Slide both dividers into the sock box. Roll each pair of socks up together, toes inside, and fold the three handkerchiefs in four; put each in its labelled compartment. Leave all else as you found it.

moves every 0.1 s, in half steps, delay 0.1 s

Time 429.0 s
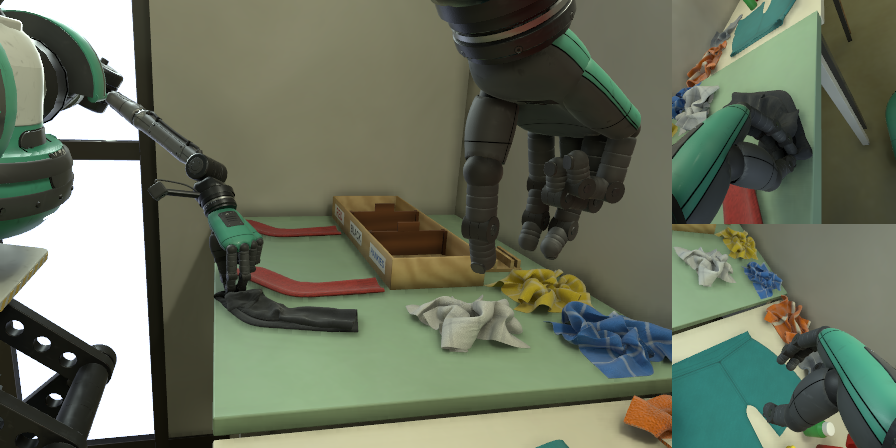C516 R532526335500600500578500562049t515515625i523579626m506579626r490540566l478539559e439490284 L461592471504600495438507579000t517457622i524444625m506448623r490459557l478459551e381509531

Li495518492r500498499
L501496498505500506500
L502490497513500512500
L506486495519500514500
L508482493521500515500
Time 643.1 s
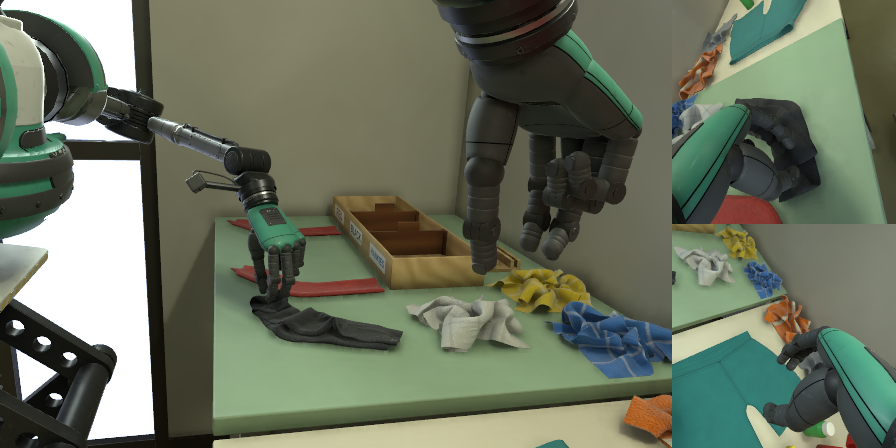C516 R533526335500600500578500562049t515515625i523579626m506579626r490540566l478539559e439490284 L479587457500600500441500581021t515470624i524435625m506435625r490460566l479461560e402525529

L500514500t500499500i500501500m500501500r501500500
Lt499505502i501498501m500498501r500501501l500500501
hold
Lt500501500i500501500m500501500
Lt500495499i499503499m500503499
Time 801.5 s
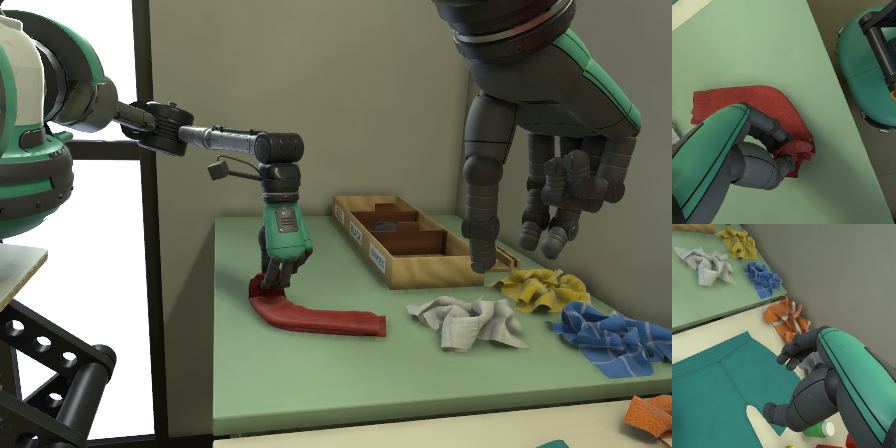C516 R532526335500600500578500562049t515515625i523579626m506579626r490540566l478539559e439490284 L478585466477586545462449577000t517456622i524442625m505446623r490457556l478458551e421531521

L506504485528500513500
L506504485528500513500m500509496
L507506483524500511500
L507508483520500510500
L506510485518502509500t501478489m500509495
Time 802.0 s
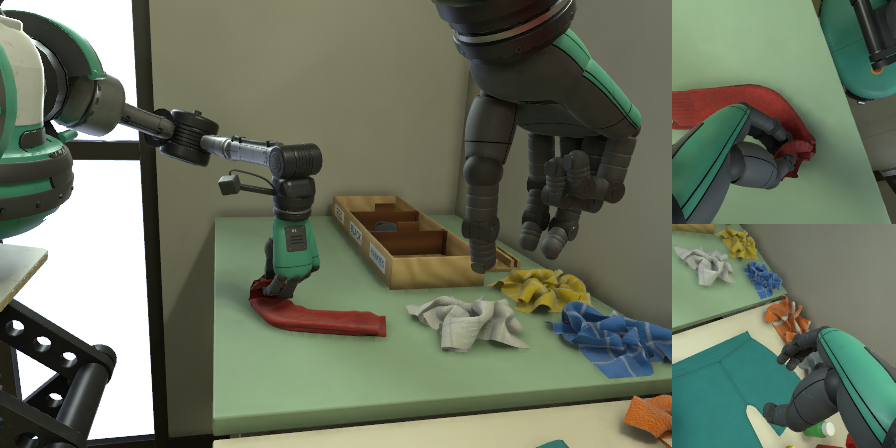C516 R532526335500600500578500562049t515515625i523579626m506579626r490540566l478539559e439490284 L479586463468571563468429563000t517455622i525442625m505446624r490457556l478458551e435533512

L506508485517502507500i496514494e534498468
L504508488
L504506491500500500500
L502506494
L502504494495500496500
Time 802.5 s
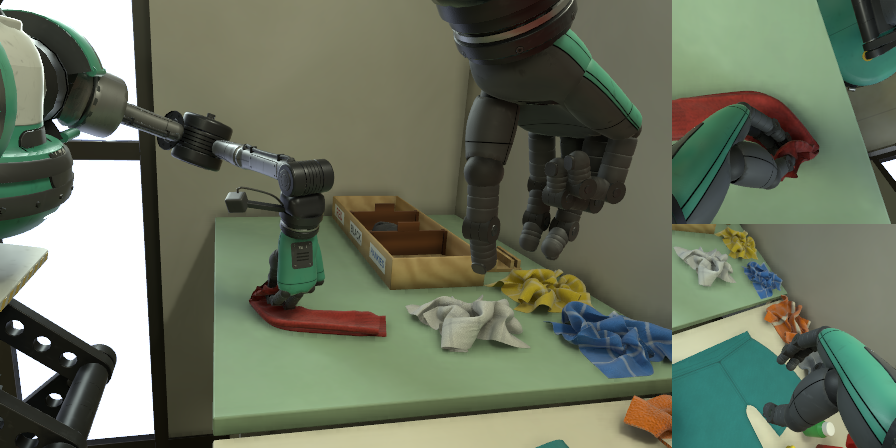C516 R532526334500600500578500562049t515515625i523579626m506579626r490540566l478539559e439490284 L480588460465562570473422556000t517455622i523442625m505447623r490457556l478458551e441534505

L502502497497500498500
hold
hold
hold
L500500497492500497500t501481491i498513495m500508496l500500501
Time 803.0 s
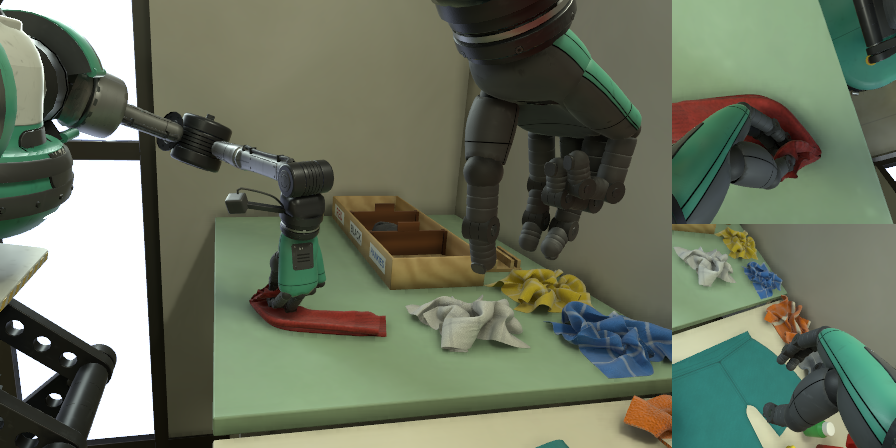C516 R532526335500600500578500562049t515515625i523579626m506579626r490540566l478539559e439490284 L481589459466564569472423557000t517455622i523442625m505447623r490457556l478458551e441534505

L500502493485500494500t500492497i499508498m501502499r500501502l501502502
L500504493482500491500t499507501i500499500m501495501r500502507l501503507
L500504493480500490500t498510502i501499500m501494502r500502509l501502507
L501500496477500488500t498514502i501495500m501491502r500501506
L500496497472500487500t499508501i501497500m500494501l500500502
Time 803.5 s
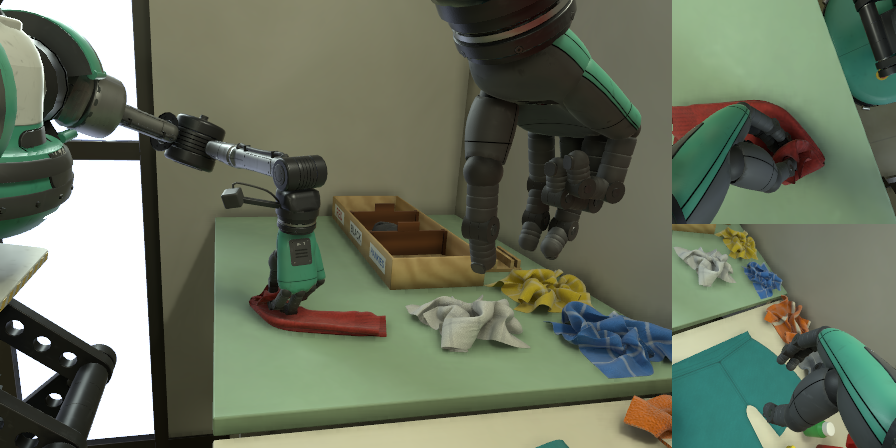C516 R532526335500600500578499562049t515515625i523579626m506579626r490540566l478539559e439490284 L481590457471575560467433567006t516463624i524441625m506442625r490460564l479461558e437535509

L499496502471500486500t500505500i500496500m500493500r500500501l500500501
L499496504471500486500t500501500m500495500r500500501
L498496503471500486500t500502500i500497500m500497500
L499496502471500486500t500502500
L499498502471500486500t500502500i500498500m500501500
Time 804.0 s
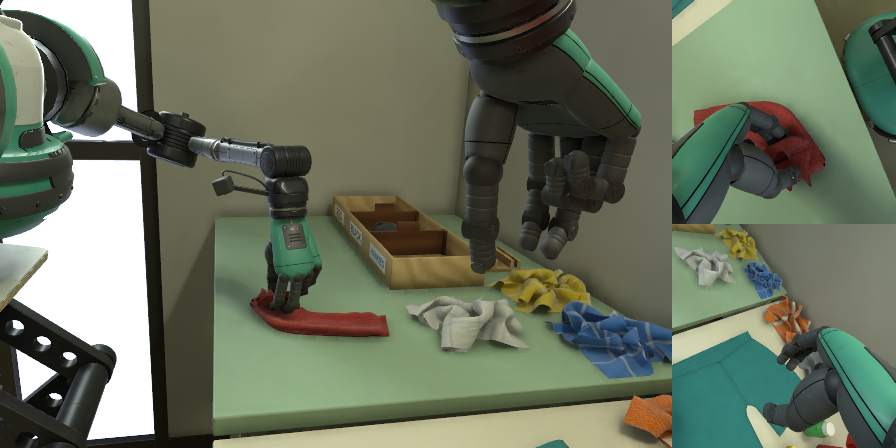C516 R532526335500600500578499562049t515515625i523579626m506579626r490540566l478539559e439490284 L482589457481590539460456581020t515470624i524436625m506434625r490460566l479461559e427535517

L498498503470500487500
L496498505468500486500
L497498508469500485500t500501500m500499500
L495498506469500485500m500499500
L497498508469500485500
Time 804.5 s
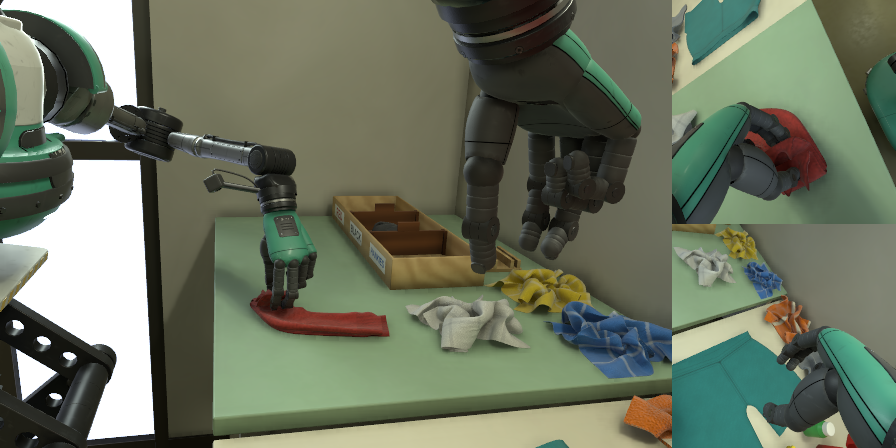C516 R532526335500600500578499562049t515515625i523579626m506579626r490540566l478539559e439490284 L482589457493599515457484589022t515472624i524435625m506434625r490460566l479461559e413533524

L497500508466500485500
L497500508466500485500t500501500i500499500
L497500508467498483500
L495500506471498486500
L498502506482500491500
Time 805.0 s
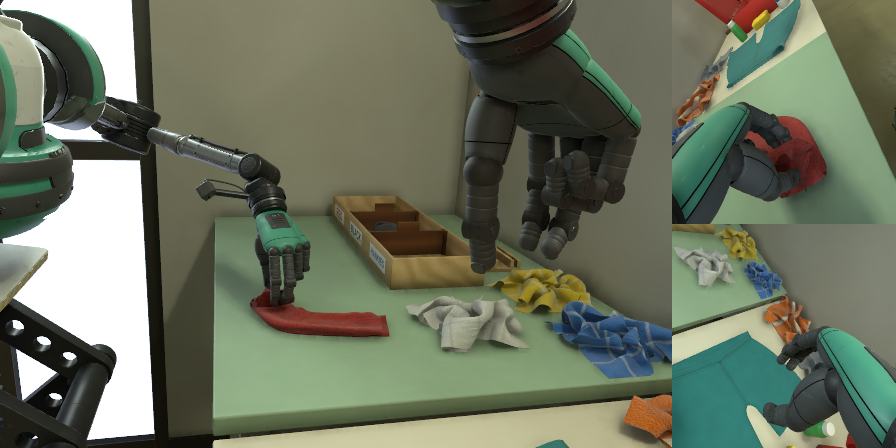C516 R532526335500600500578499562049t515515625i523579626m506579626r490540566l478539559e439490284 L481589457507599487456515589024t515473624i524434625m506434625r490460566l479461559e401530528

L500502503492500497500
hold
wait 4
Lt501500500
L500502497
L500506497
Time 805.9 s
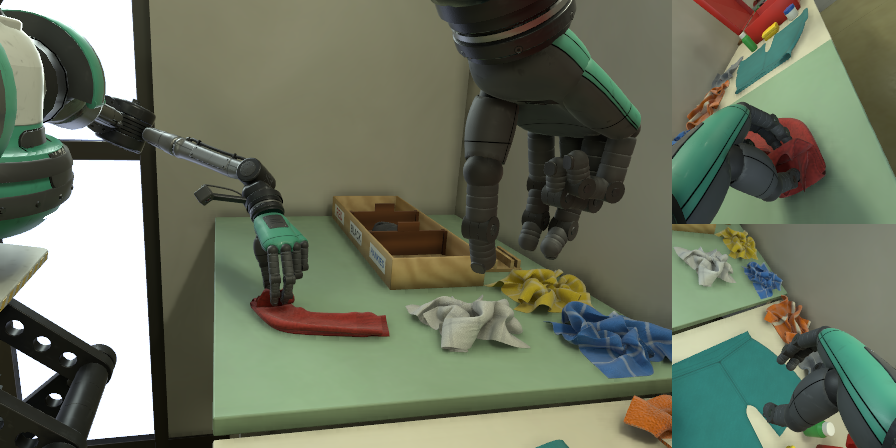C516 R532526335500600500578500562049t515515625i523579626m506579626r490540566l478539559e439490284 L481589458509598481457521588024t515473624i524434625m506434625r490460566l479461559e398529528

L501508498
L500508500
L500506497
L498506499
hold
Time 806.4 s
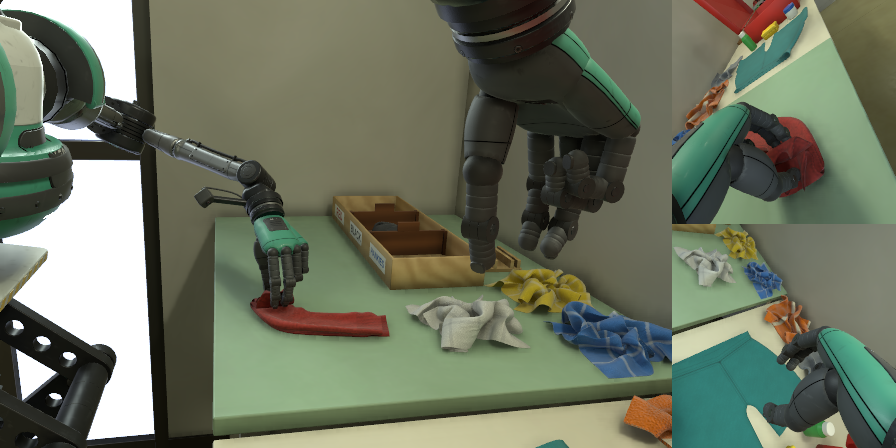C516 R532525335500600500578499562049t515515625i523579626m506579626r490540566l478539559e439490284 L481590457509598482457521588023t515472624i524434625m506434625r490460566l479461559e398530528

L500506500t500501501
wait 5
Lt499502500
L500504500t499504500i500499500m500499500
L501494498502500501500
L501480498505500504500t499506500i500498500m500497500
L501472498508500503500m500498500
L500468500508500503500t500504500i500497500m500497500
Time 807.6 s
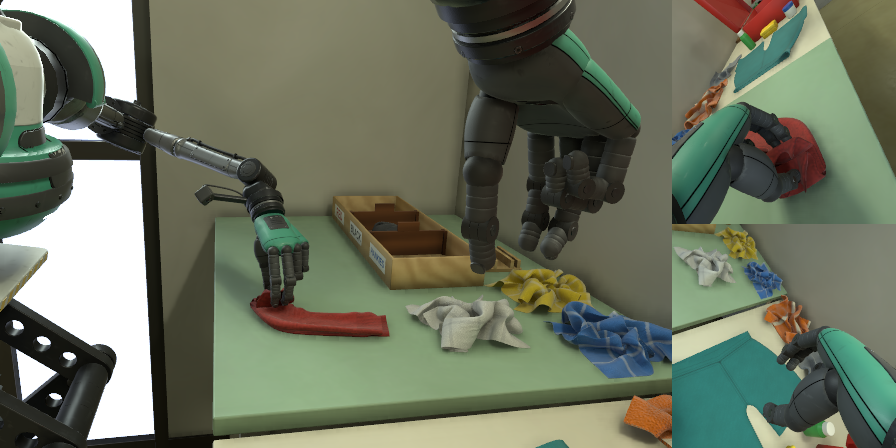C516 R532526335500600500578500562049t515515625i523579626m506579626r490540566l478539559e439490284 L481589457508598483456519588027t515475624i524432625m506432625r490460566l479461559e399530528

L500474500508500503500i500497500m500497500
L499480502508500503500t501501500i500497500m500497500
L499486502509500504500t501502500i500496500m500496500
L498486503509500504500
L497486500506500505500t500504500i500495500m500495500
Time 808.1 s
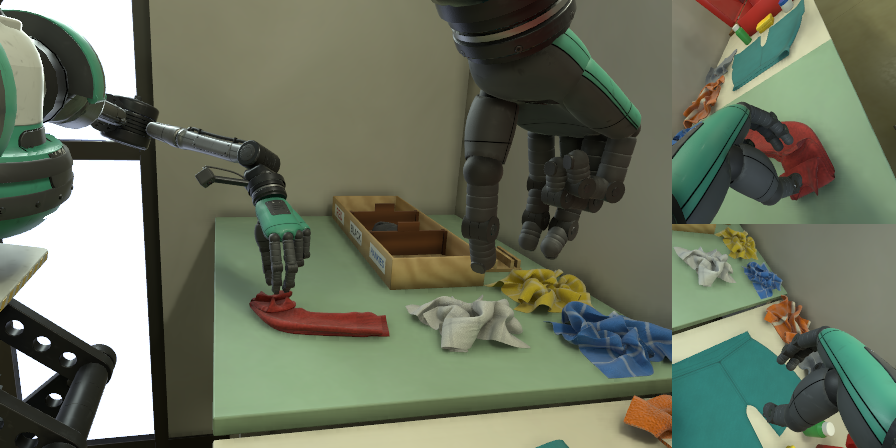C516 R532525335500600500578499562049t515515625i523579626m506579626r490540566l478539559e439490284 L481583458505599490456511589036t515479624i524428625m506428625r490460566l479461559e400528528

L499486502506500502500m500497500
L499490502503500502500t500503500
hold
hold
hold
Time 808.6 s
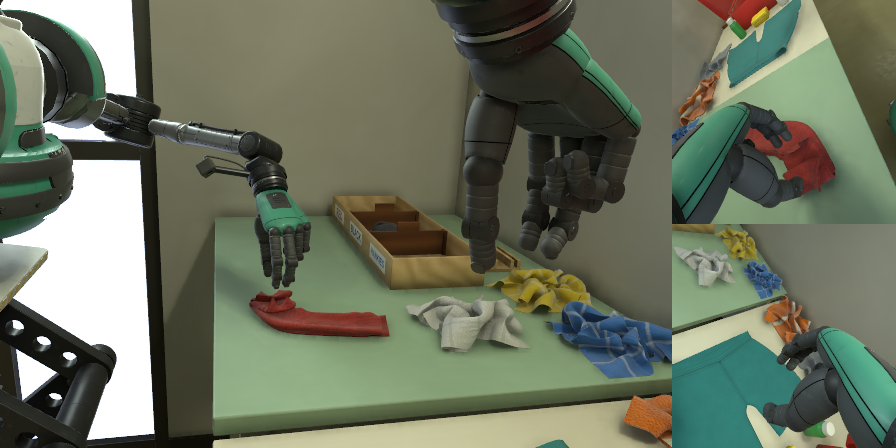C516 R532526335500600500578500562049t515515625i523579626m506579626r490540566l478539559e439490284 L481580458502600494456506589045t515483624i524423625m506423625r490460566l479461559e401527528

L497512508t500501500m500499500
L492522514498502499500t500502500i500498500m500498500
L490530520497502498500m500498500
L491530518
L493530512
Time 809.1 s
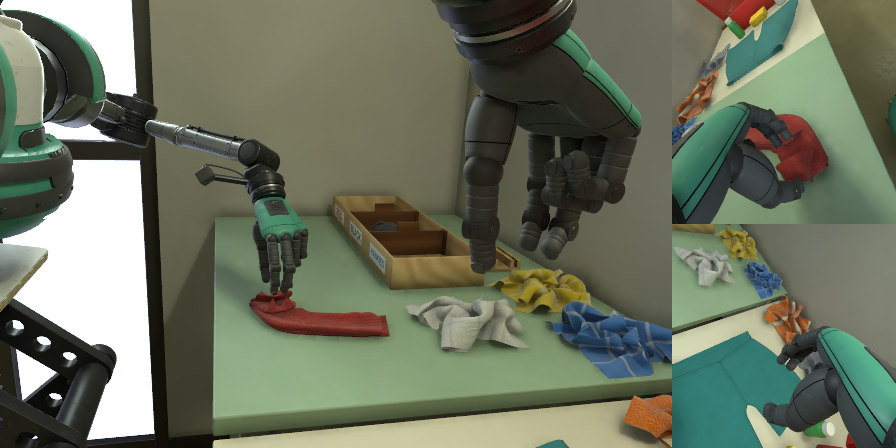C516 R532526335500600500578500562049t515515625i523579626m506579626r490540566l478539559e439490284 L480585461503600493456508590048t515485624i524421625m507421625r490460566l479461559e399527529

L496528505
L500526500
L501524498
hold
L500506500
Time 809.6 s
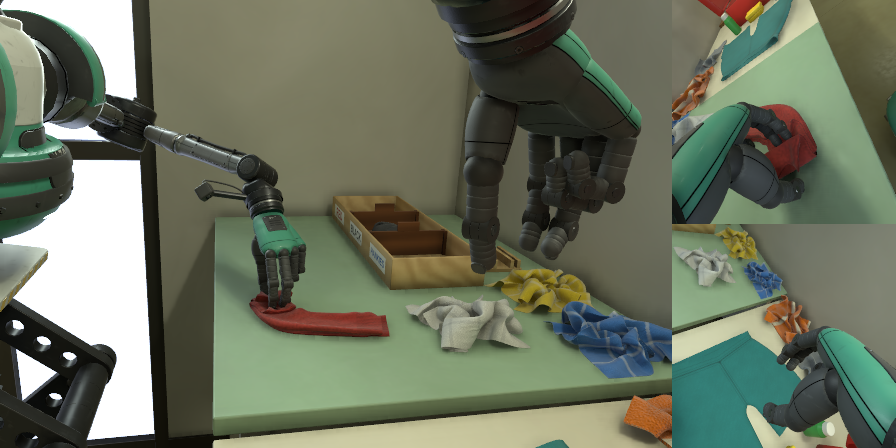C516 R532526335500600500578500562049t515515625i523579626m506579626r490540566l478539559e439490284 L479592462503600493456508590049t515485624i524421625m507421625r490460566l479461559e399529528

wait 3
Li499500500
L500502500
hold
Lm499499500
L500502500
hold
Lm500499500
Li501500500
hold
hold
Lt500501500
L498502499498500499500t500498500i500501500m501500500
L500502497498498499500t500492500i499504500m500503500r500500499l500500499
L501502496t501485498i499507499m500506499r500500497l500500497
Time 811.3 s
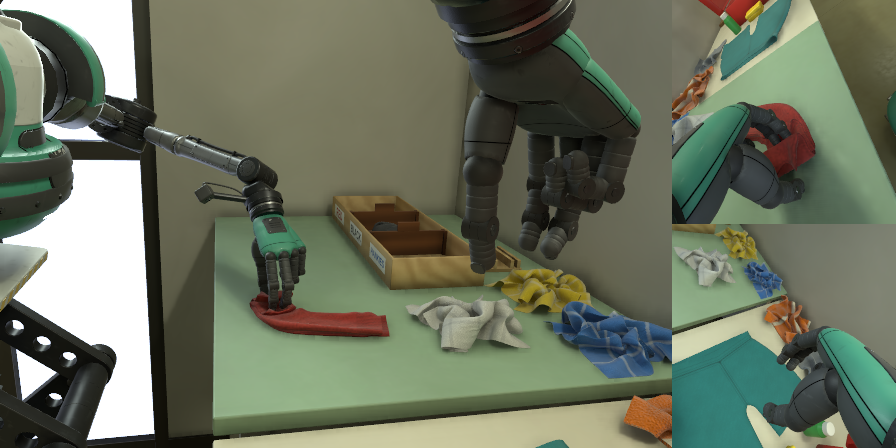C516 R532526335500600500578500562049t515515625i523579626m506579626r490540566l478539559e439490284 L479592462504600493456508590049t515485624i524421625m506421625r490460566l479461559e399529528

L502502494t502476495i499512498m500511497l501500497
L504502495t502480495i499512498m500511498r500500497
L504502495t501487497i500510499m500509499r500500497l501499498
Lt498513504i501497502m500497503r500500503l500500503
L501500496t498517505m500496503r500499504
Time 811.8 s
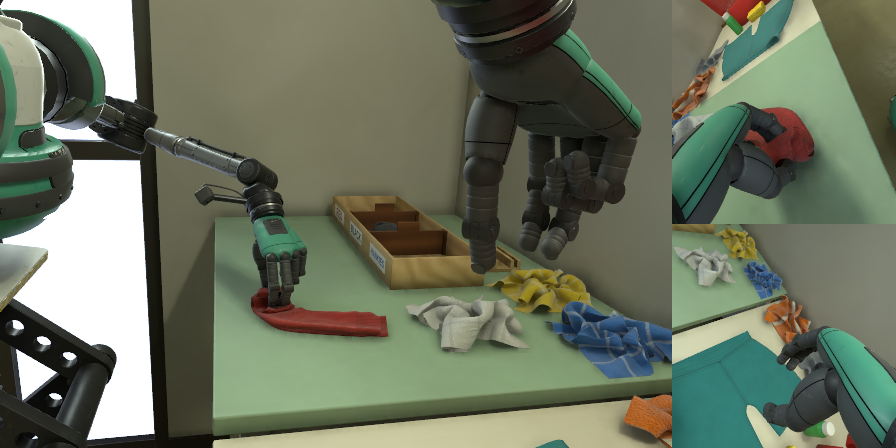C516 R532526335500600500578500562049t515515625i523579626m506579626r490540566l478539559e439490284 L480592461504600492456509589010t517460620i523435624m506434623r490460562l479460556e399530528

L502502494t499512503i501497501m500498502
Li501499501r500500502
L502502494t500498500
L502502494t500493499i500501500m500501500r500501500
L502502494t501486497i499504499m500504499r500500497l500500498
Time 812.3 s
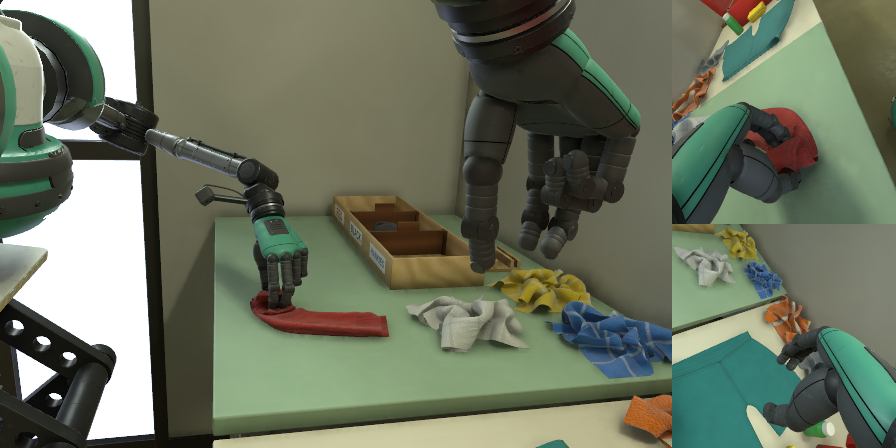C516 R532526335500600500578499562049t515515625i523579626m506579626r490540566l478539559e439490284 L480592460504600492456509589026t515474624i524433625m506433625r490460566l479461559e400530528

L502504494t502478493i499509497m500509497
L502502494t500501501i500503500m500503501r500500501l500500501
Lt499507503m500502502
L502502497t499506504i500500502m500502502
L502502494t500500501i500502501m500502501
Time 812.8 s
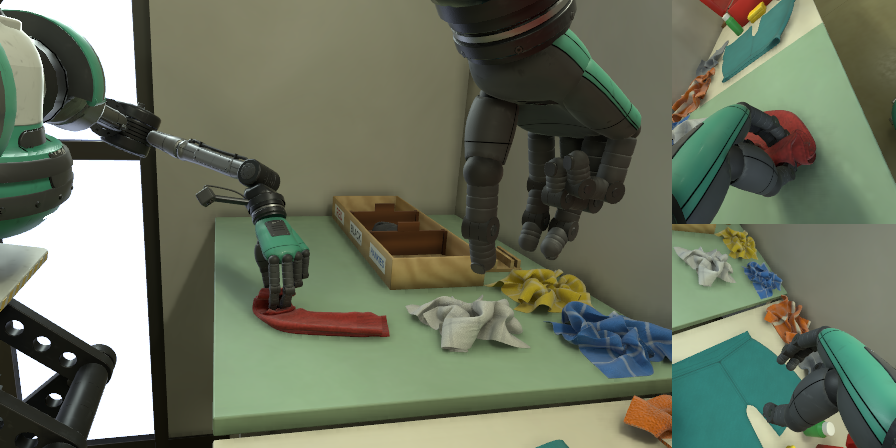C516 R532526335500600500578499562049t515515625i523579626m506579626r490540566l478539559e439490284 L481592458504600492456509589011t515465623i523439624m506439624r490460566l479461559e401531527

L502504494t500496500i500503500m500503500
L502504494t500494499i500501500
L504502495t501484495i499505498m500505498r500500497l500500498
L501502496t503475489i499509496m499510495l501500497
L501502496t503473488i498511496m499511495r500500497
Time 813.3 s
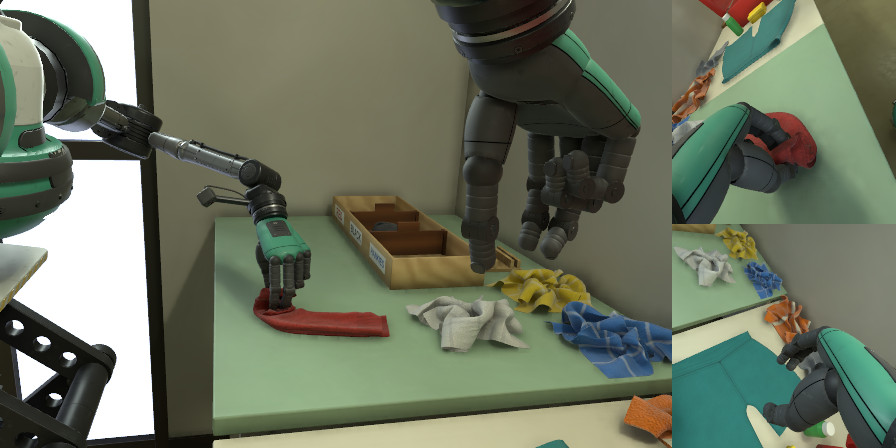C516 R532526335500600500578499562049t515515625i523579626m506579626r490540566l478539559e439490284 L482592457504600492456509589004t515463624i523443624m506443624r490460566l479461559e402532527

Lr500500497l501499497
Lr500500497
L500502500m500511495r500500497l500500498
Li499511496r500500497l500500498
Lt503473488l500500498
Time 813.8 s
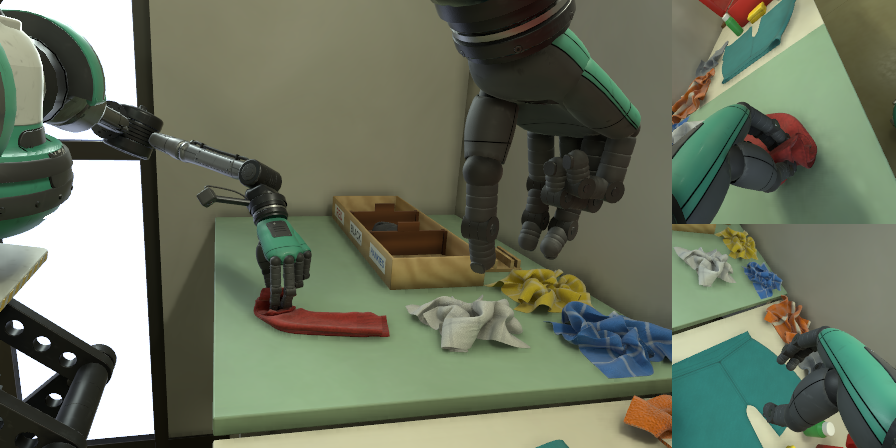C516 R532525335500600500578499562049t515515625i523579626m506579626r490540566l478539559e439490284 L482592457504600492456509589002t515461624i522444624m506445624r490460561l479460555e402532527

Lt503473488r500499497l500499498
Li498511496l500499498
Lm498512495
Li497512495r499499499l500499499
hold
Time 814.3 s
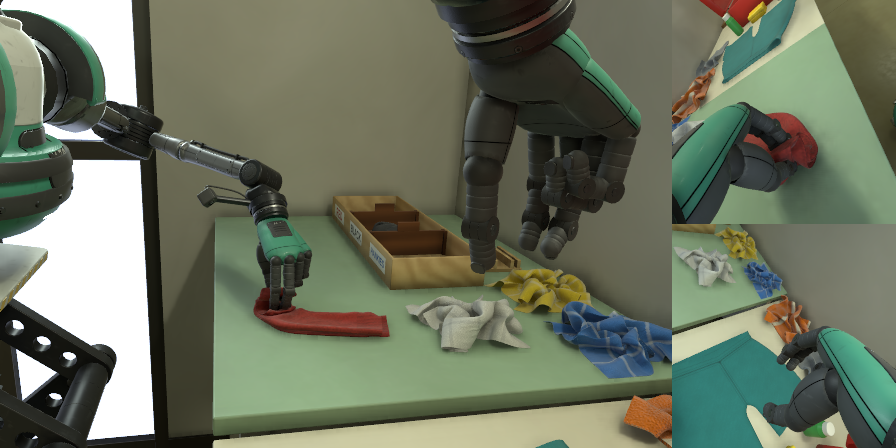C516 R532526335500600500578499562049t515515625i523579626m506579626r490540566l478539559e439490284 L482592457504600492456509589002t515461624i524444625m506445624r491459557l479459552e402532527

Lr499499499
Lm500511494r500498499
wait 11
L502492497508498503500
L503482492514496508500
L504474491519496511500
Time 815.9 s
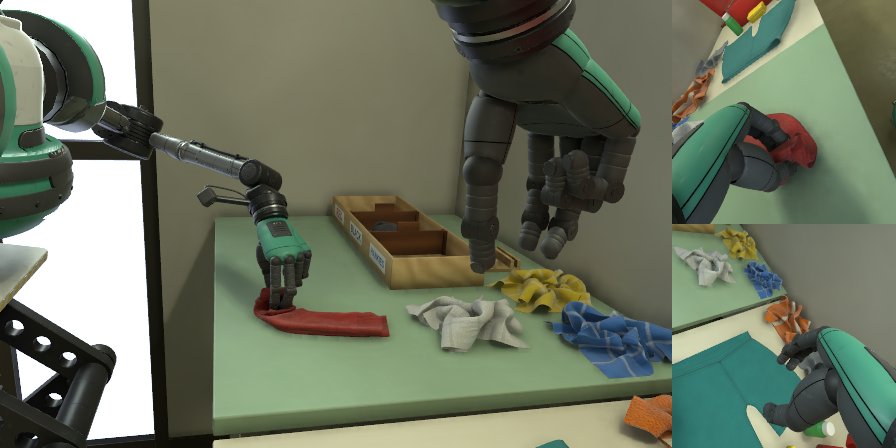C516 R532525335500600500578499562049t515515625i523579626m506579626r490540566l478539559e439490284 L482592456503600494455507589002t515461624i523444625m505445624r490457556l478458551e403532527

L505474494522496511500
L507478490523494512500
L508486489522490514500
L510490487524490515500t504472487
L511492488524490515500
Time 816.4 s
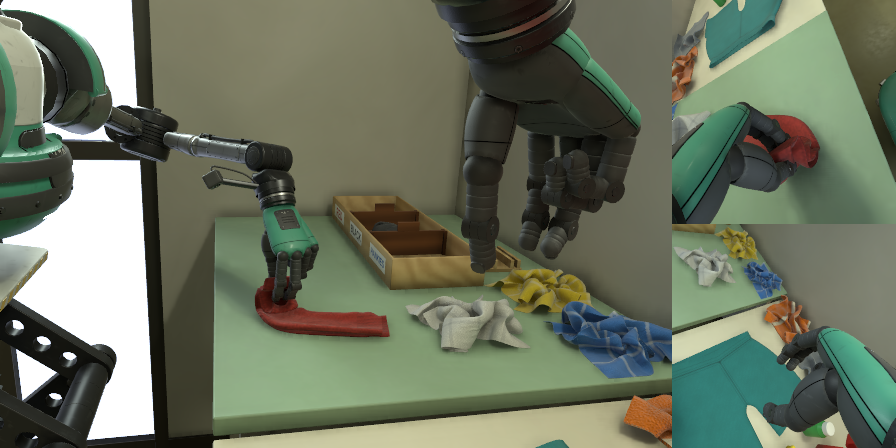C516 R532525335500600500578500562049t515515625i523579626m506579626r490540566l478539559e439490284 L483587455493599511451487586002t515462624i523444624m505446624r490457556l478458551e412534524

L511492488525490513500
L508492489524490515500
L508492489524490515500
L510494487524490515500
L512496487524490515500
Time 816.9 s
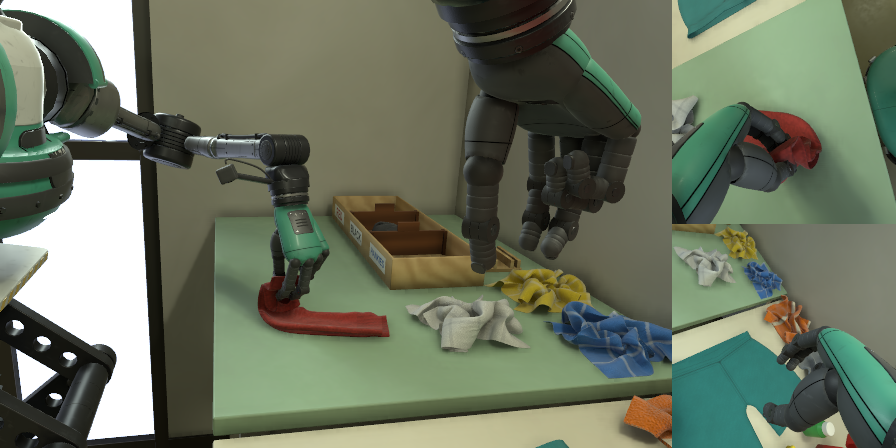C516 R532525335500600500578500562049t515515625i523579626m506579626r490540566l478539559e439490284 L485585453478593530447463576001t515462624i523445624m505446624r490457556l478458551e426536517

L512498487524488518500
L512502487523486519500
L513504485523484519500
L515502486523484519500
L514502488523486519500
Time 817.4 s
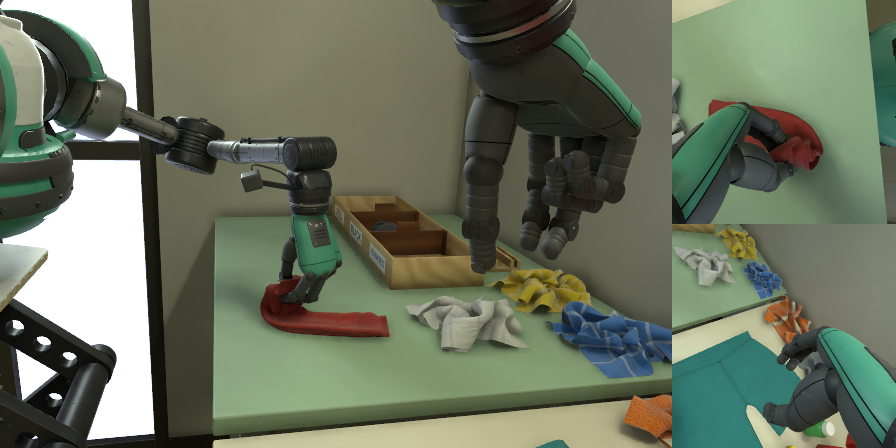C516 R532526335500600500578500562049t515515625i523579626m506579626r490540566l478539559e439490284 L487584450460581543447441561001t515462624i523445624m505446624r490457556l478458551e439536506

L512506487520486517500
L512510487517484515500
L514510488514482515500e533486462
L513510490512484514500e531476468
L512508494508488506500e520482480
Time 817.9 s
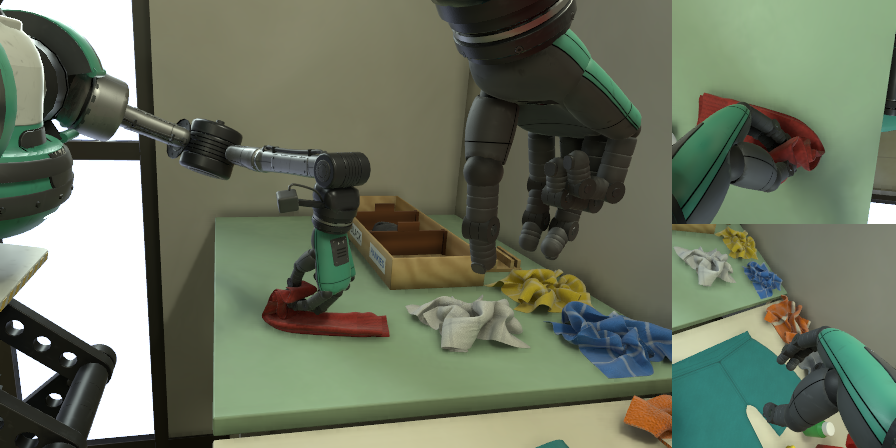C516 R532526335500600500578500562049t515515625i523579626m506579626r490540566l478539559e439490284 L490586447442566548450425543001t514462624i523445624m505446623r490457556l478458551e449535495

L508508493501492498500e506496492
L505508496498494496500
L504508495496496495500
hold
L501502498498498499500
